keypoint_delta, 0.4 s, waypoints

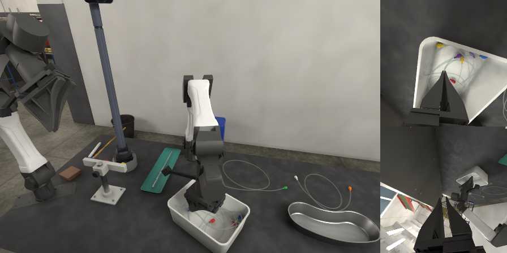R -317 227 407, 61 65 -45, 6 53 85, 11. L 4 535 436, -3 100 -9, 58 9 81, 1. Camera 602, 0 49 87, 100 0 0

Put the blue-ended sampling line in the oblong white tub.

R500500500500500500500500500 L499509503498500498504501505
